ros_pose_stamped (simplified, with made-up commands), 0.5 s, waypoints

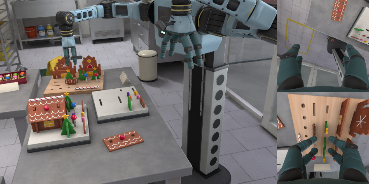R 456 -400 133, 0 1 -100, -41 -91 0, 27, tips 18 -22 131, 19 22 131, -19 21 131, -19 -22 131. L 358 327 301, 0 0 -100, 0 -100 0, 112, tips 19 66 131, 19 -66 131, -19 -66 131, -19 66 131. Base. Camera 916 945 563, -49 -77 -41, -83 56 -4
right_pose: {position: {x: 0.4560, y: -0.3996, z: 0.1334}, orientation: {x: -0.978, y: 0.211, z: 0.003, w: 0.002}}
right_gripper: {position: 0.0272}
right_thumb: {thumb_x: 0.0185, thumb_y: -0.0216, thumb_z: 0.1309}
right_index: {index_x: 0.0186, index_y: 0.0219, index_z: 0.1310}
right_middle: {middle_x: -0.0186, middle_y: 0.0213, middle_z: 0.1315}
right_ring: {ring_x: -0.0186, ring_y: -0.0215, ring_z: 0.1312}
left_pose: {position: {x: 0.3578, y: 0.3268, z: 0.3009}, orientation: {x: -1.000, y: 0.000, z: 0.000, w: 0.000}}
left_gripper: {position: 0.1117}
left_thumb: {thumb_x: 0.0186, thumb_y: 0.0661, thumb_z: 0.1310}
left_index: {index_x: 0.0186, index_y: -0.0661, index_z: 0.1310}
left_middle: {middle_x: -0.0186, middle_y: -0.0661, middle_z: 0.1310}
left_ring: {ring_x: -0.0186, ring_y: 0.0661, ring_z: 0.1310}
base: {forward: 0.0000, left: 0.0000, turn_left: 0.000}

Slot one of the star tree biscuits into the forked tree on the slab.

right_pose: {position: {x: 0.4589, y: -0.4144, z: 0.1138}, orientation: {x: -0.970, y: 0.242, z: -0.001, w: 0.000}}
right_thumb: {thumb_x: 0.0184, thumb_y: -0.0216, thumb_z: 0.1315}
right_index: {index_x: 0.0186, index_y: 0.0221, index_z: 0.1310}
right_middle: {middle_x: -0.0186, middle_y: 0.0214, middle_z: 0.1314}
right_ring: {ring_x: -0.0186, ring_y: -0.0214, ring_z: 0.1315}
left_pose: {position: {x: 0.3580, y: 0.3268, z: 0.3008}, orientation: {x: -1.000, y: 0.000, z: 0.000, w: 0.000}}
base: {forward: 0.0000, left: 0.0001, turn_left: 0.000}
